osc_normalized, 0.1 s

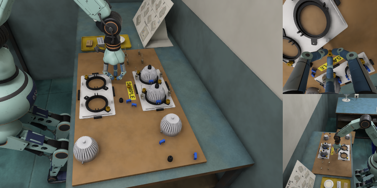R 439 -81 62, 0 0 -100, 94 34 0, 13, tips 0 -14 146, 13 7 146, -13 8 146. Base. Camera 378 -807 637, 19 70 -69, 98 -22 4

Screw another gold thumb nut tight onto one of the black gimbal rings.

[-0.086, -0.048, -0.001, 0.003, -0.001, 0.318, 1.00, 0.000, 0.000, 0.000, 0.000, 0.000, 0.000, 0.000, 0.000, 0.000, 0.000, 0.000, 0.000]
